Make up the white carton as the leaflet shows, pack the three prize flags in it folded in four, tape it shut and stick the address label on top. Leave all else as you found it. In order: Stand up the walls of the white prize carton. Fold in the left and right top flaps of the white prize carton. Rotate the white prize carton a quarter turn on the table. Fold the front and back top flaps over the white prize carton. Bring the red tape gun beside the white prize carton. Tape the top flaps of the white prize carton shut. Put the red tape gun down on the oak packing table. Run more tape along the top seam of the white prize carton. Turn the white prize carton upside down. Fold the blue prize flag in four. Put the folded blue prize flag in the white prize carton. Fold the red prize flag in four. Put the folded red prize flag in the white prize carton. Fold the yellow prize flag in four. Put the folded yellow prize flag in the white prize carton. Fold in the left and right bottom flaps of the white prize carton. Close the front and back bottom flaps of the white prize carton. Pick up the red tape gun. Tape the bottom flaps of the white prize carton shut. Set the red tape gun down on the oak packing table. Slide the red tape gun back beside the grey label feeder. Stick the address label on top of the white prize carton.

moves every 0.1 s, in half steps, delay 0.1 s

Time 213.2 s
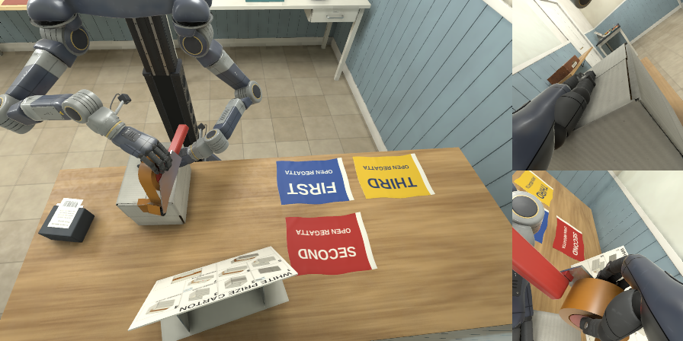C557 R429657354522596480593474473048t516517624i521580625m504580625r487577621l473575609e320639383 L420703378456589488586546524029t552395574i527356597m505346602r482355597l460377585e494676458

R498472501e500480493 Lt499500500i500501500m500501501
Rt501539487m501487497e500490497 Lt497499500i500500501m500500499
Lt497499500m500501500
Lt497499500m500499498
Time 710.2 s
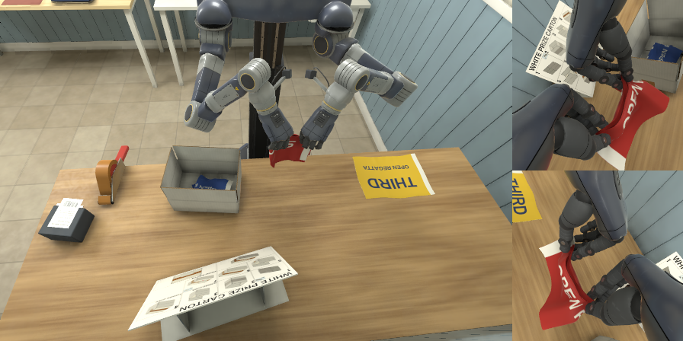C557 R517655378499598518567514427001t516538626i522554627m505554627r487547621l472549609e449658405 L539656379499598517561487578001t516465625i523448626m503450626r487453622l472451609e618636423

B503433493
B503434493
B504437493
B503440494
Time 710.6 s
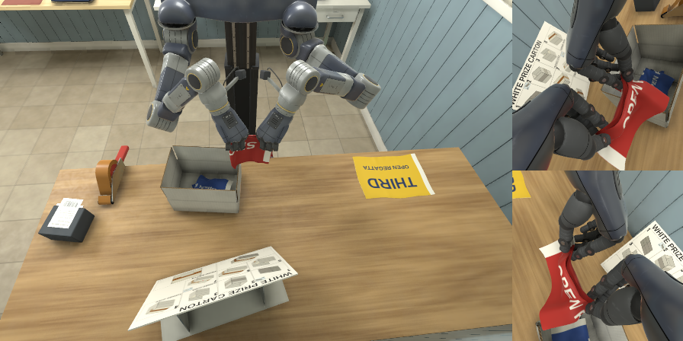C557 R484655375499598518566514426001t516538626i522554627m505554627r487547621l472549609e418658404 L506656376500598517563487577001t516465625i523448626m503450626r487453622l472451609e587636418

B503445495
B503451495
B502459495
B501466496
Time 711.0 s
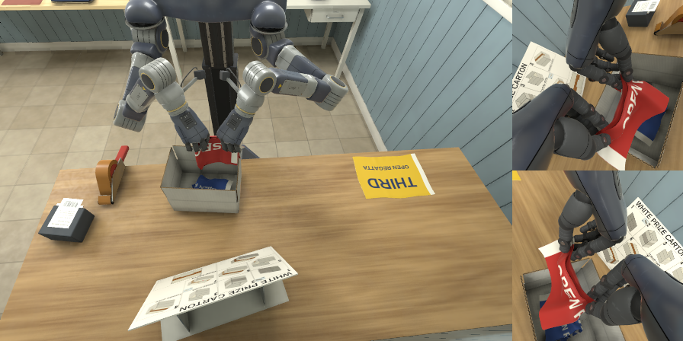C557 R457655374500598518564514425001t516538626i522554627m505554627r487547621l472549609e391658403 L479655374500598517564487576001t516465625i523448626m503450626r487453622l472451609e560636415

B501475498
B501484499
hold
hold
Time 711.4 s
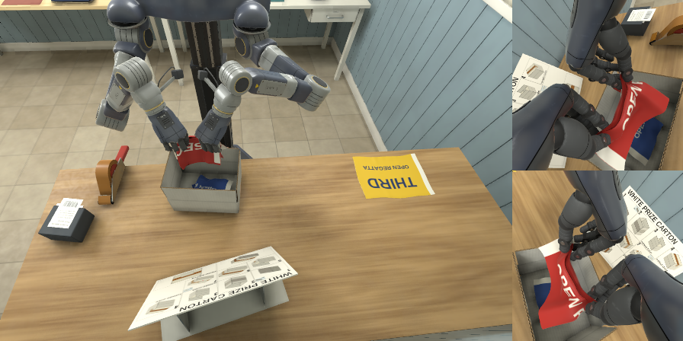C557 R444655373500598518564514424001t516538626i522554627m505554627r487547621l472549609e379658404 L466655373500598517565487575001t516465625i523448626m503450626r487453622l472451609e548636414

hold
hold
L497498502
hold
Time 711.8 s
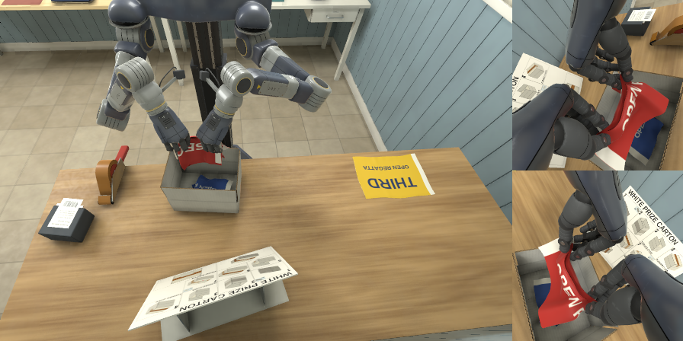C557 R445655373499598518564514424001t516538626i522554627m505554627r487547621l472549609e379658404 L468656373500598517564487575001t516465625i523448626m503450626r487453622l472451609e548636414

hold
hold
hold
hold
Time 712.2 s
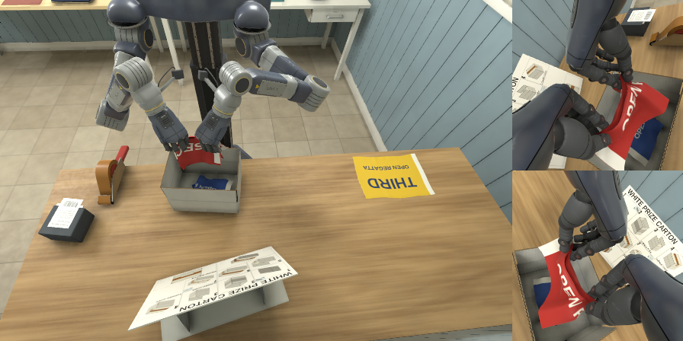C557 R445655373500598518564514424001t516538626i522554627m505554627r487547621l472549609e379658404 L467655373500598517565487575001t516465625i523448626m503450626r487453622l472451609e548636414

hold
hold
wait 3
R500502503 L500502503
R498520504e485506507 L498520504
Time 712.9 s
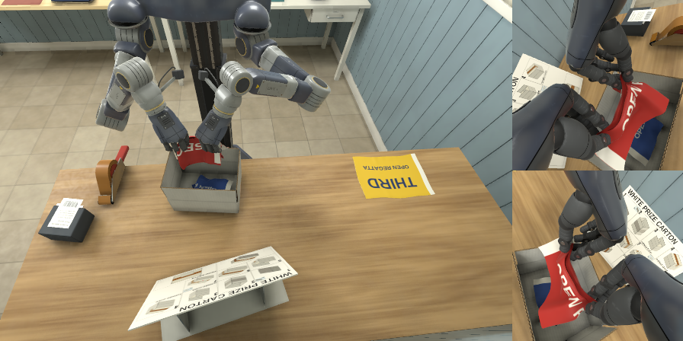C557 R445655373500598518564514424001t516538626i522554627m505554627r487547621l472549609e379658404 L467655373500598517564487575001t516465625i523448626m503450626r487453622l472451609e548636414

R495540504e471514515 L497540502
R494546502502500499500e476522518 L497546502503500500500
R495548504e486530521 L497548502
R495548504e490532523 L497548502
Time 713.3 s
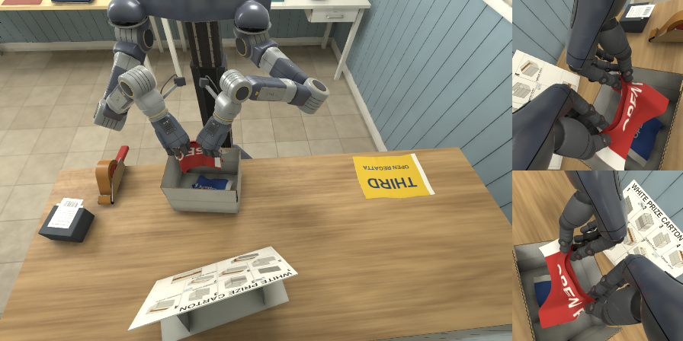C557 R444663373500598519564515424001t516538626i522553627m505554627r487547621l472549609e375661406 L467663373500598518565486575001t516465625i523448626m503450626r487453622l472451609e548640415

R495548504 L498546504500502500500
R495548504503502500500 L498546504
R495548504 L498548504502500499500
R495548504 L497548502
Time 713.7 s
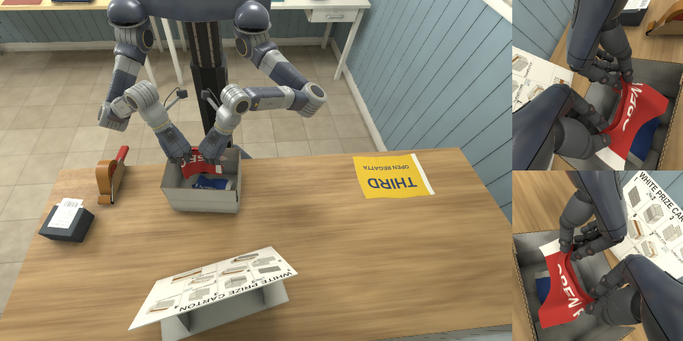C557 R444674374500598520563515424001t516538626i522553627m505554627r487547621l472549609e373668411 L466674374500598519565486575001t516465625i523448626m503450626r487453622l472451609e548647418

R495548506 L497548502502502499500
R496546508503500500500 L499546508504502499500e500520510
R496546511507500500500 L500546513506500501500e501518512
R498544517512500499500 L499544516510500500500
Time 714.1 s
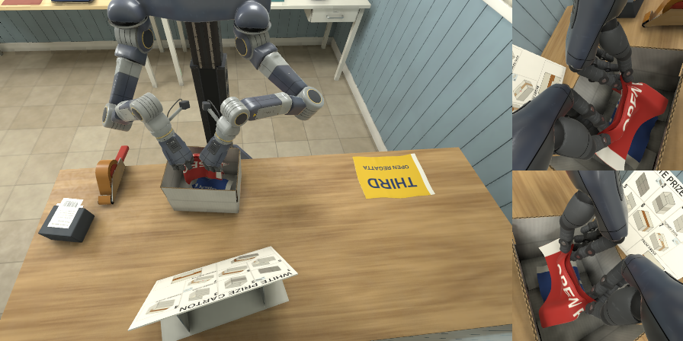C557 R443685375500598521563517424001t516538626i522553627m505554627r487547621l472549609e372674417 L465685374501598522566483574001t516465625i523448626m503450626r487453622l472451609e548652420

R499544521514500499500 L500544520514500499500
R497544522516500501500 L500542523516500501500
R497542522516500501500 L500542523516500501500
R500542523514500499500e498512517 L501544522516500498500
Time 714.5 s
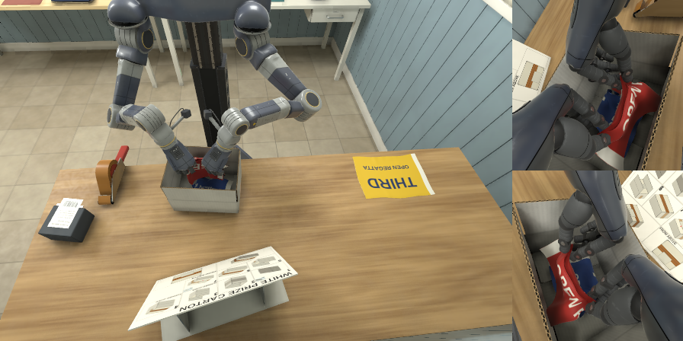C557 R443695379500595532563524426001t516538626i522553627m505554627r487547621l472549609e372679422 L465695379500595531566477572001t516465625i523448626m503450626r487453622l472451609e547657422

R499544521514500499500 L501542522514500499500
R497544520 L500544520
R498544517 L501544514
R499542508497500502500e508522527 L500542507497500500500e500514513
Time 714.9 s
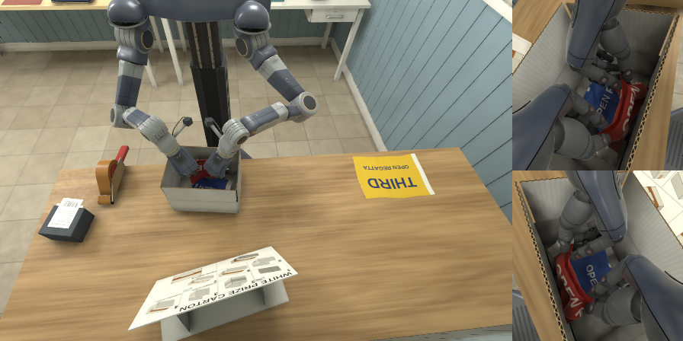C557 R443705384501591541563531429001t516538626i522553627m505553627r487547621l472549609e372683427 L465705383500592540565469569001t516465625i523448626m503450626r487453622l472451609e546662425

R498540497491500502500t501521493e509520526 L500540497492500499500
R499532486486500501500 L501532484486500498500
R499526476481500502500 L500524477480500497500
R498522471478498501500 L501520472478500497500
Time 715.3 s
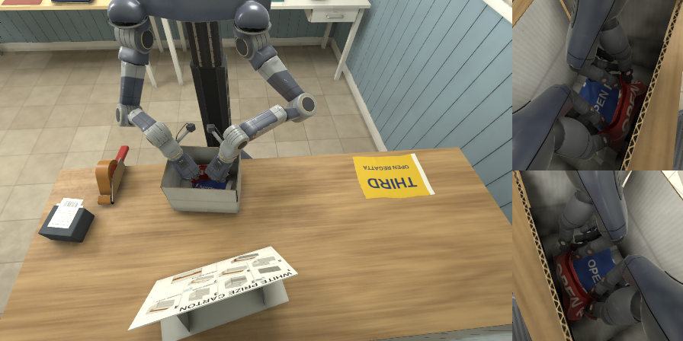C557 R443713383500594535563527427001t516538626i522553627m505553627r487547621l472549609e373687433 L465714382501594535565473571001t516465625i523448626m503450626r487453622l472451609e546665428

R497520470477500503500 L500520467477500500500
R497520467478500501500 L499522466479500499500
R499522463480500500500 L499522463479500499500
R497522460481500502500 L500522460480500500500
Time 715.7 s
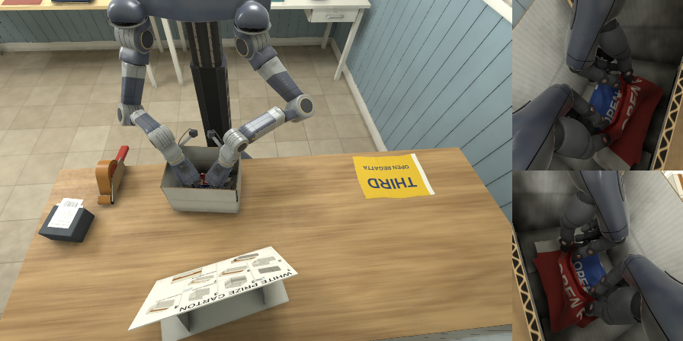C557 R443719375499598520563517424001t516538626i522554627m505554627r487547621l472549609e374689435 L465719375502598520565483574001t516465625i523448626m503450626r487453622l472451609e545668429

R496520462483500501500 L501520462483500501500
R497512477m500492496 L500510477
R498502494494500499500 L501502494494500499500
L502498499
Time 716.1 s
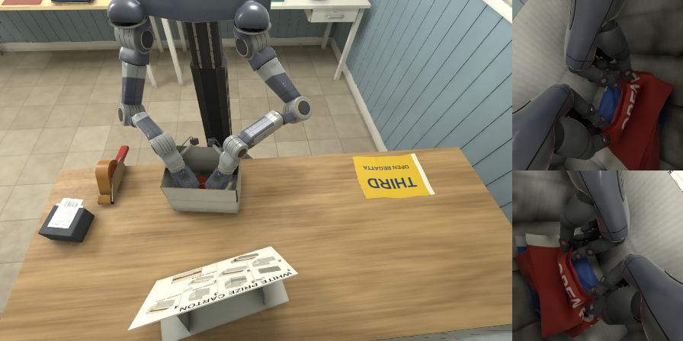C557 R443723367498599510563509423001t516538626i522554627m504554627r487547621l472549609e374689436 L465723367502599510565491575001t516465625i523448626m503450626r487453622l472451609e543670430

R498498501
hold
hold
hold
hold
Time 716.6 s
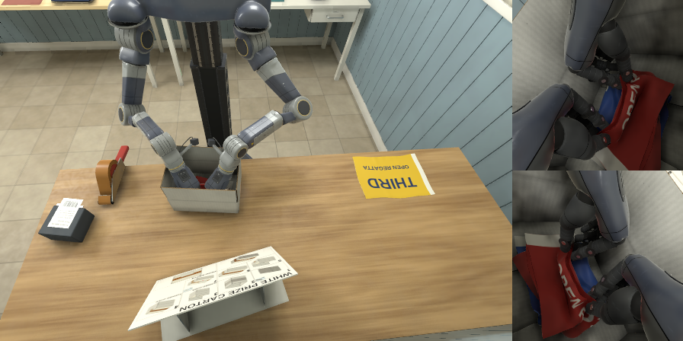C557 R443723367498600509563508423001t516538626i522554627m504554627r487547621l472549609e374689437 L465723367502600509565492576001t516465625i523448626m503450626r487453622l472451609e543670430

R494496502t501519493i498489496m500493496r500501500l500501500 L504496502t500482494i497511496m501505497r500499500l500499500
R492496503t500509496i499499499m500500498r500508501l499506501 L507494502t499491496i498503498m501498498r500492501l498493501
R494496502t500496498i499508499m500509499r499516501l499513501 L507496502t499503499i499490500m501488500r500487501l499484501
R496494501t500489499i500513500m500512499r500518500l500518500 L506494501t499509500i499492499m500485500r500479501l500483500
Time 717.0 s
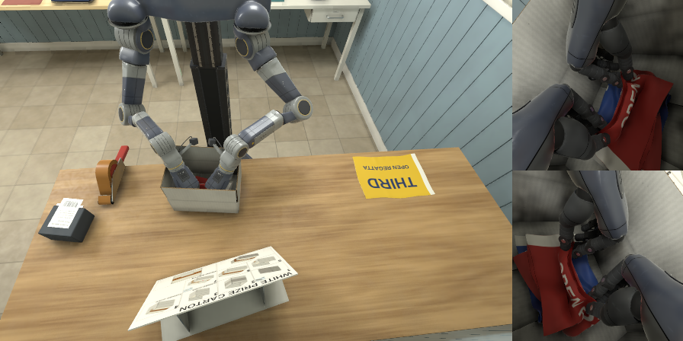C557 R442723368499600509563507423002t516538625i521555627m504555626r487552622l471553610e374690437 L466723367502600508565493576002t516464624i521445627m504447626r487449622l471447610e543670431

R496472501501500502500t499486500i500512498m500512500 L503472500502500499500t499511501i500488498m500486500r500486500e507482487
R500446503503500500500t499491500i500508499m500506500 L498446501503500500500t499507500m500493499r500493499l501494499e510472480
R501438504504500499500t500497500i500502499l501503500 L498436504503502500500i500495500e508472481
R500438507504500499500l501501500 L499438508506500501500e508472481
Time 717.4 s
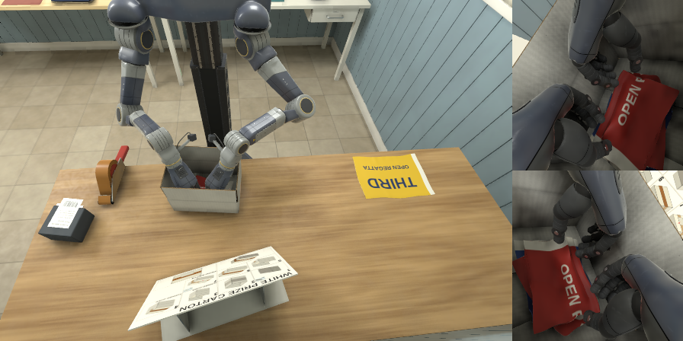C557 R442715367498600510563509423026t515526624i521567625m504567626r487567622l472568609e373688434 L466715367502600510565491575026t515473625i521433625m504433625r487433622l472432609e545667429

R500438510506500498500 L498438511507500502500i500501500m500501500
R500438513508500497500 L500438513507500502500
R499438516509500498500 L500440513508500501500
R498440514507500500500e496472465 L498440514508500501500
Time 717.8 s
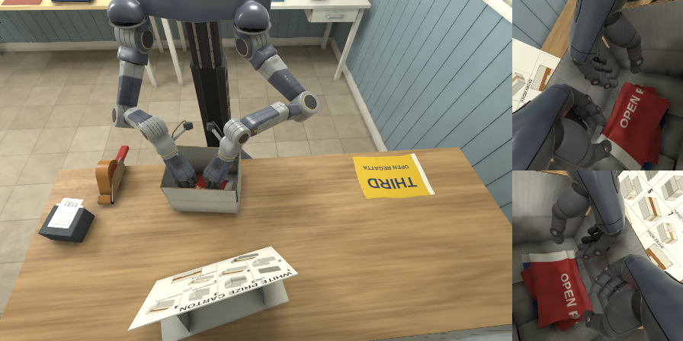C557 R442702370500599515563512423026t515526625i521567625m504567625r487567622l473569610e372684428 L466702369501599515565489575025t515474624i521433625m504433625r487433622l472431609e547661426

R498440511504500499500e496470465 L500440513
R500440510504500499500e500470467 L500440510503500500500
R501438512e503470468 L500438510
R500438510503500500500 L498438511503500500500
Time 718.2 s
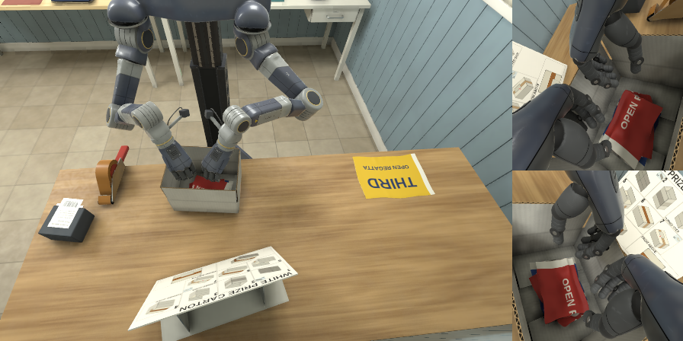C557 R442688372500598518563514424026t515526625i521567625m504567625r487567622l473569610e372678421 L466688372500598518565486575025t515474624i521433625m504434625r487433622l472431609e548655422

R500438510 L498440511
R500440510503500500500 L499440508504500499500e500462480
R497440510 L499438508e499458478
R499442508502498499500 L500442510e498468484
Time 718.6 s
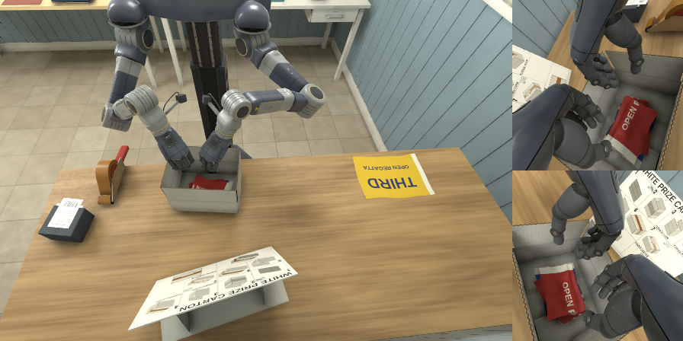C557 R442675374500598520563515424026t515526625i521567625m504567625r487567622l473569610e373671414 L466675373500598520565485574025t515474624i521433625m504434625r487433622l472431609e548648418

R500464507 L499466508e498480491
L498488504
hold
R498500501
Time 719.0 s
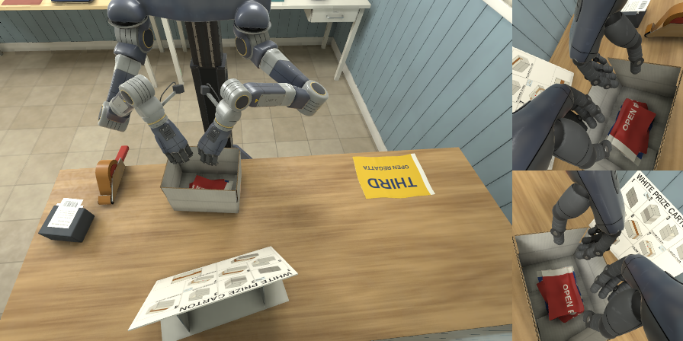C557 R442669375500598520563516424026t515526625i521567625m504567625r487567622l473569610e374666410 L466669374500598520565484574025t515474624i521433625m504434625r487433622l472431609e548643416

hold
B500503500
B499508500
B498513501
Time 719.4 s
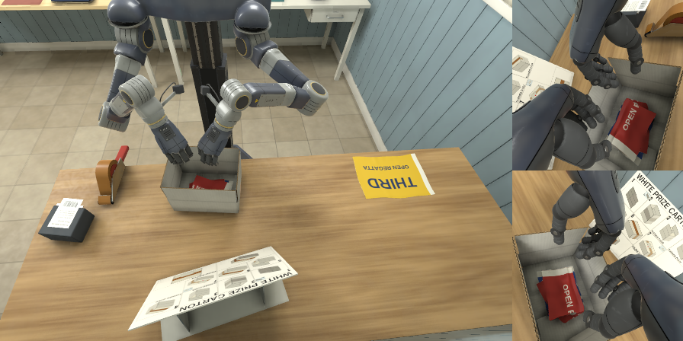C557 R443669375501598520563516424026t515526625i521567625m504567625r487567622l473569610e375666410 L467669374500598520565484574025t515474624i521433625m504434625r487433622l472431609e550643416

B498519501
B498524501
B497529502
B496534503
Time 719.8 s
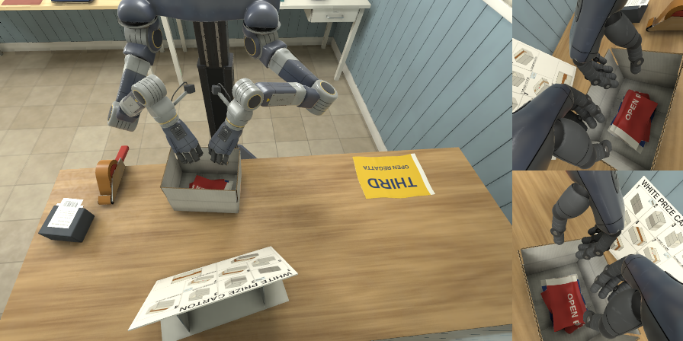C557 R452669376500598520564516425026t515526625i521567625m504567625r487567622l473569610e382666411 L476669375500598520565484574025t515474624i521433625m504434625r487433622l472431609e557643417

B496539502
B496543502
B495547503
B494551503
